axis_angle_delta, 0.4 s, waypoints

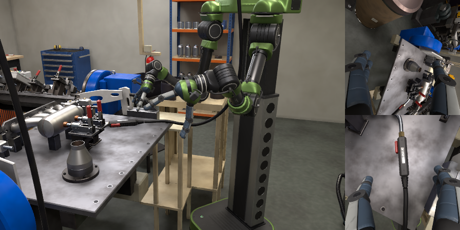R 568 -219 123, 48 -13 -86, -27 -96 0, 126, tips 0 -75 146, 12 74 146, -12 74 147. L 745 490 289, 64 -10 -76, 69 -35 63, 126, tips 0 75 146, 12 -74 146, -12 -74 147. Camera 1154 1287 617, -45 -83 -33, -88 48 0

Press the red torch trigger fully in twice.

right position: 0.0 0.0 0.0; thumb: 0.0 0.0 0.0; index: 0.0 -0.1 0.1; middle: 0.0 0.0 0.0
left position: -0.6 8.9 3.3; rotation: 0.04 0.03 1.00 8.6; thumb: 0.0 -0.1 0.0; index: 0.0 0.0 0.1; middle: 0.0 0.0 0.0
